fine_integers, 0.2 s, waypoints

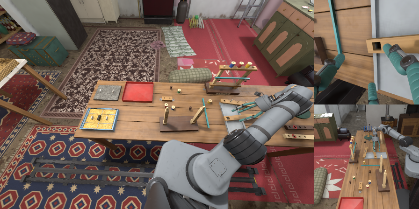R 538 -268 122, -18 45 -87, 79 -47 -40, 83. Base. Camera 4 191 855, 49 17 -86, 32 -95 0
53759,-26786,12198,-23339,-12269,-770,8271,0,0,0

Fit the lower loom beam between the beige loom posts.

54619,-28712,11598,-23099,-14394,-1091,8274,-1,23,-1
